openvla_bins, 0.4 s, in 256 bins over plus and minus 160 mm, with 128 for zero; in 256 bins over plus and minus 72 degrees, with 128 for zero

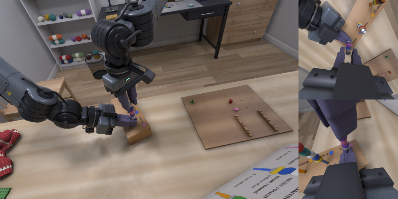R -60 80 554, 88 17 44, 22 67 -71, 3. L -63 11 487, 10 70 70, 68 -57 47, 22. Base. Camera 512, -10 -70 -70

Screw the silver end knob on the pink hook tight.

128 128 128 128 128 128 0 128 128 128 120 69 69 59 128 128 128
